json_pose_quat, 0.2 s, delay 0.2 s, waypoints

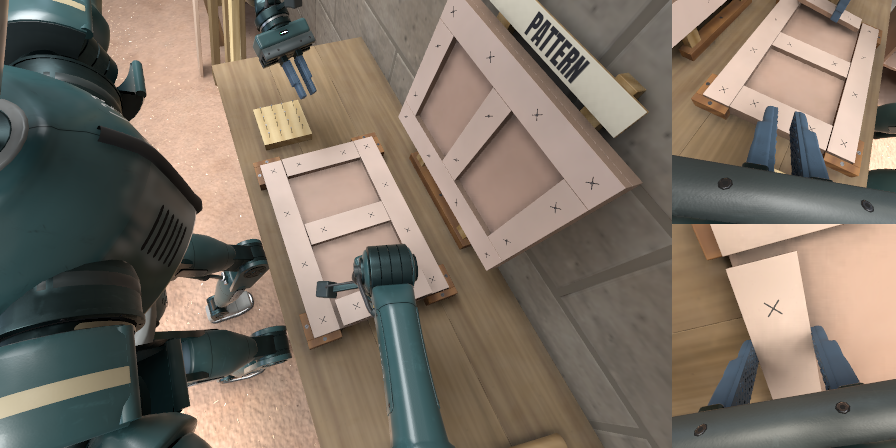R 392 -174 47, 8 1 -100, 0 100 1, 49. L 397 254 164, 22 -79 -57, -97 -26 -1, 13. Base. Camera 252 -264 646, 19 39 -90, 94 -34 5
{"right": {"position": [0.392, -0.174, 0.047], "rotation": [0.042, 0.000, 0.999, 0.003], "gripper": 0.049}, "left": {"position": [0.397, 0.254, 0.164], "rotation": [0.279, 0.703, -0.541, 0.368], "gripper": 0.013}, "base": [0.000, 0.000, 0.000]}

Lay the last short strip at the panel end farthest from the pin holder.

{"right": {"position": [0.383, -0.174, 0.038], "rotation": [0.034, -0.001, 0.999, 0.005], "gripper": 0.038}, "left": {"position": [0.396, 0.254, 0.164]}}
